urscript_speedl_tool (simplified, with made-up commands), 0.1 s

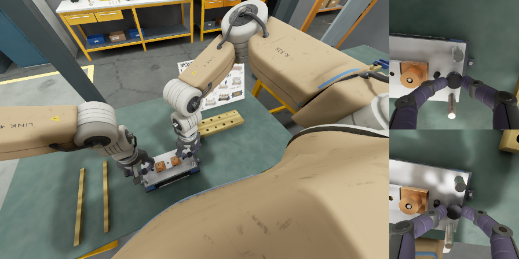R -22 521 237, 0 100 0, 87 0 50, 18, tips 0 -18 145, 0 17 146. L -200 520 163, -1 100 0, -87 -1 -50, 17, tips 0 17 145, 0 -17 145. Base. Head -32 55. Camera 636, 0 82 57, 100 0 0

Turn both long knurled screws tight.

right: speedl(in_tool([0.000, 0.000, 0.000, 0.00, -0.01, 1.86]), a=5)
right: rq_move(249)
right: set_thumb([0.000, -0.009, 0.005])
right: set_index([0.000, 0.000, 0.000])
left: speedl(in_tool([0.000, 0.000, 0.000, 0.00, -0.01, 1.87]), a=5)
left: rq_move(250)
left: set_thumb([0.000, 0.000, 0.000])
left: set_index([0.000, 0.000, 0.000])
set_base([0.000, 0.000, 0.00])
set_head([0.00, 0.00])
